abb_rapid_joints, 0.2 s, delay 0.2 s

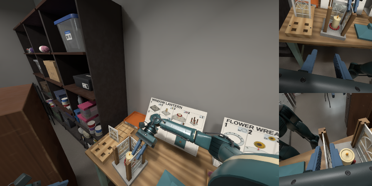R joints 38 49 -46 89 -66 84 -86, 405 -167 149, -29 77 -56, 94 35 -1, 22. L joints 29 64 -53 119 -88 34 -41, 401 131 149, 28 -77 -57, -94 -34 -1, 42. Torso joints 465. Base. Head -26 23. Camera 112 -41 629, 83 -41 -39, -44 -90 0
T_ROB_R: MoveAbsJ [38.0,48.8,-46.2,89.5,-65.8,83.9,-85.9], vmax, fine, tool0;
T_ROB_R: g_MoveTo 21.9;
T_ROB_L: MoveAbsJ [28.7,64.2,-53.4,118.8,-87.8,34.4,-41.1], vmax, fine, tool0;
T_ROB_L: g_MoveTo 42.3;
Set_torso [464.5];
Set_base [0.0,0.0,0.0];
Set_head [-26.4,22.9];

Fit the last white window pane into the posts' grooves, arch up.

T_ROB_R: MoveAbsJ [38.2,49.0,-46.1,89.9,-65.6,84.0,-85.5], vmax, fine, tool0;
T_ROB_R: g_MoveTo 25.3;
Set_base [-0.1,0.1,0.0];
